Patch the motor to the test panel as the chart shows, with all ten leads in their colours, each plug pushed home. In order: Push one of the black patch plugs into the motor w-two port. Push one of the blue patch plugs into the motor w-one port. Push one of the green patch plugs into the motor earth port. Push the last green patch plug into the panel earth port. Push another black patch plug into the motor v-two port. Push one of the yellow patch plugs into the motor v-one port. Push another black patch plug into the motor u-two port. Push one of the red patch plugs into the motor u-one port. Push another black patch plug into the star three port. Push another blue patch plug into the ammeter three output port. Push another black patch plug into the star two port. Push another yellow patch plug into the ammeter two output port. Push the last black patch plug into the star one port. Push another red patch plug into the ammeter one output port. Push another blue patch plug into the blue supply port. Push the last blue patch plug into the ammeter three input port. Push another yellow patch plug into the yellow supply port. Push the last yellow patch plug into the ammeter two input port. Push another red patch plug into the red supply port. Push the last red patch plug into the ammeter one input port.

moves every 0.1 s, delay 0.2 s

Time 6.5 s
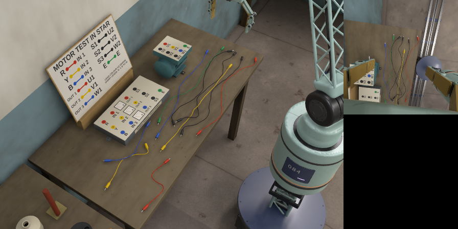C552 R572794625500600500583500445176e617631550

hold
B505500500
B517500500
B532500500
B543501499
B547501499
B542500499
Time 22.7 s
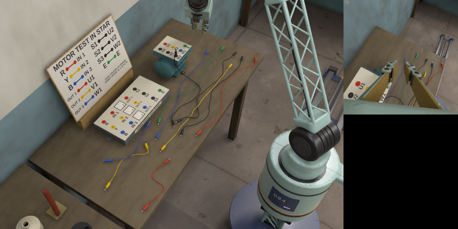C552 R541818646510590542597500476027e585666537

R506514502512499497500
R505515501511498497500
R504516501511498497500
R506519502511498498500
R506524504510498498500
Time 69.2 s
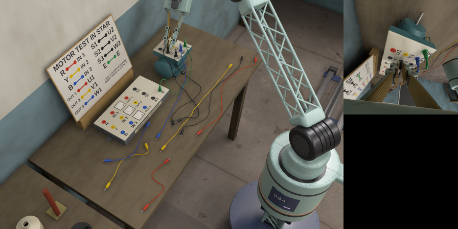C552 R500823623478575438595501469010e572711583

R500517500
R499520500
R499519499
R499515499
R499506499
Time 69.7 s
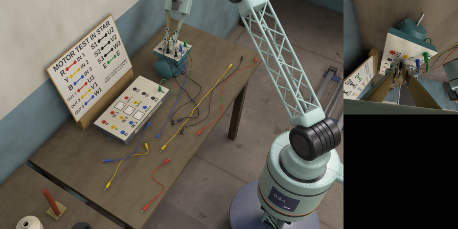C552 R501825623478574436595502469010e572713584

R499499499
R499497499
hold
hold
hold
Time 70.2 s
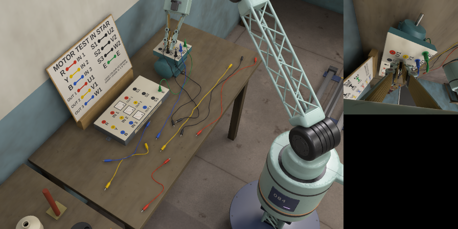C552 R500825623479576439595501469010e572711582

R500500500500500500500
hold
hold
hold
R500500500500500500514
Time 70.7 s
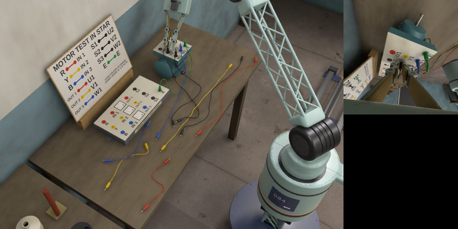C552 R500825623479576439595501469010e572711582

hold
hold
hold
R501498502
R502492506499500501500
R503484511
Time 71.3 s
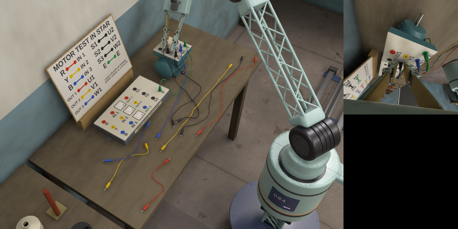C552 R500824623479577439595501469024e572711582

R505474516500500500500
R510470516502500499500
R519474510506501498500
R528482503510502497500
R537488500514502495500
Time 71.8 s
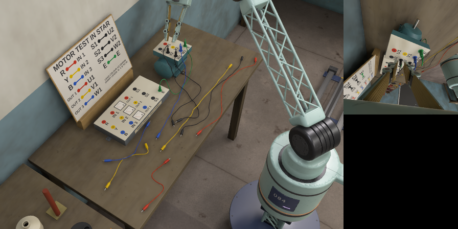C552 R504813630479578441595501469024e576706581

R542493500517503493500
R542494500519503492500
R541494499521502491500
R542497499522503489500
R545501498525504488500
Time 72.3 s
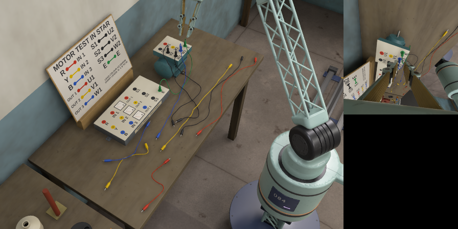C552 R525808630484592465593502463024e589680561

R545510498526504487500
R542519496526504486500
R533524497524503486500
R525523496520502488500
R519520497517502490500
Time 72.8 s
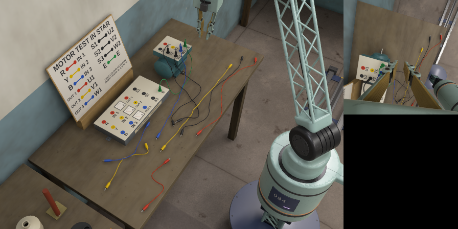C552 R548814629502600508590502456024e596662537

R518521498516503490500
R516521497515503491500
R514521497513502491500
R514520497513502491500
R514521498513503492500
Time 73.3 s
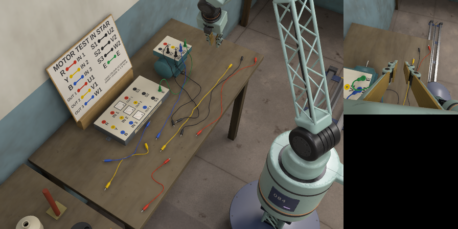C552 R559825627518592536588501453024e590662532

R516522498513503492500
R517524499513503492500
R518526499513503491500
R522531499513502491500
R524535499512502492500
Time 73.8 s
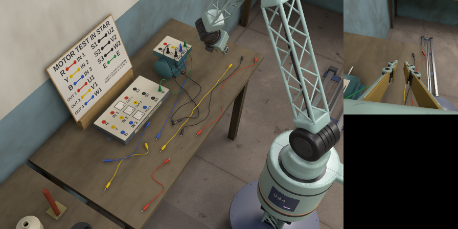C552 R568837626532578554586500448024e577670537

R522533500509502494500
R516528500505501497500
R509520500502500498500
R504513500
hold
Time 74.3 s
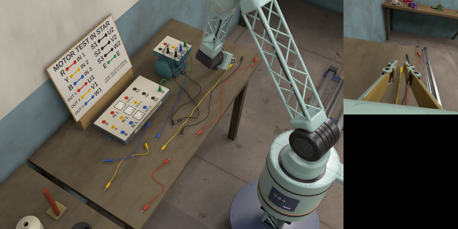C552 R580853626541565564584500446024e564685550

R500502500500501500500
hold
R500500500
hold
hold
